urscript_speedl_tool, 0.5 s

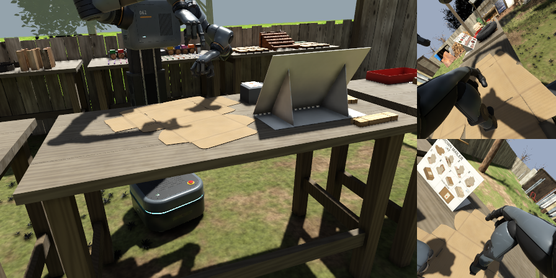R -67 100 1252, 0 100 0, 54 0 -84, 71, tips 17 -13 122, 29 105 124, 6 44 75, -13 40 67. L -37 271 1388, -9 99 -7, 80 11 58, 31, tips 18 -14 109, 27 -78 110, 6 -44 75, -13 -40 67. Base. Camera 1249, -2 39 92, 100 4 0

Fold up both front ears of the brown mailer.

speedl(in_tool([-0.002, -0.001, 0.000, 0.00, 0.00, 0.00]), a=5) # right
rq_move(66) # right
set_thumb([0.000, 0.000, 0.000]) # right
set_index([0.000, 0.000, 0.000]) # right
set_middle([0.000, 0.000, 0.000]) # right
set_ring([0.000, 0.000, 0.000]) # right
speedl(in_tool([0.000, 0.000, 0.000, 0.00, 0.00, 0.00]), a=5) # left
rq_move(174) # left
set_thumb([0.000, 0.000, 0.000]) # left
set_index([0.000, 0.000, 0.000]) # left
set_middle([0.000, 0.000, 0.000]) # left
set_ring([0.000, 0.000, 0.000]) # left
set_base([-0.122, -0.009, 0.306])
